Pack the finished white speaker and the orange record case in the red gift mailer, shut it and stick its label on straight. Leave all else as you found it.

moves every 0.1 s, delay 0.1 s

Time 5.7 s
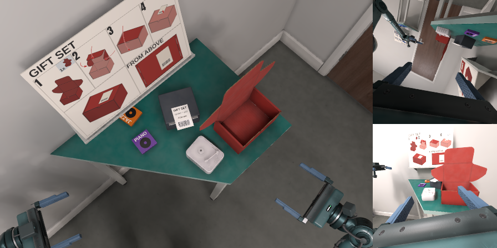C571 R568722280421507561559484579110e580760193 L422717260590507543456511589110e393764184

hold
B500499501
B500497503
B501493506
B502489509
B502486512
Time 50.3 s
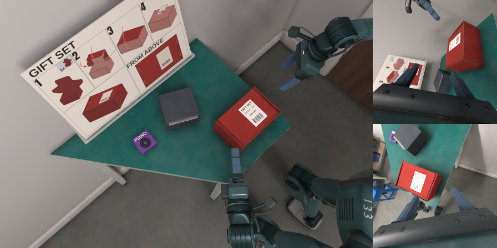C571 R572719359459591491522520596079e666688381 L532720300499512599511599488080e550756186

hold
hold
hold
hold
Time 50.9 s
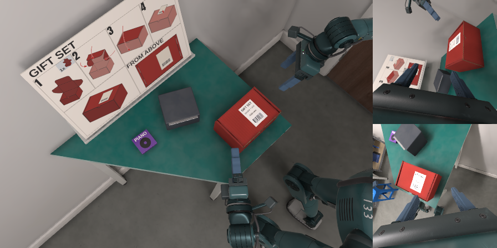C571 R572719360459591491522519596079e666688381 L532720300499512599512599488080e550756186

done
